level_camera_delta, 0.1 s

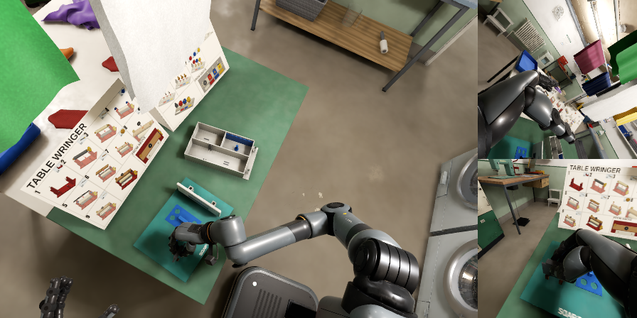R -84 906 56, -28 84 -46, -86 0 51, 7, tips 17 34 123, 24 57 125, 6 57 124, -13 40 60. L -219 585 -48, 37 -4 93, 92 -11 -37, 96, tips 17 13 122, 29 -106 124, 6 -107 125, -18 -107 121. Camera 1000, 11 92 38, 99 -12 0

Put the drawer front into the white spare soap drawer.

R502461512499499501493t502519493i499489496m500490496r500500497 L500500500
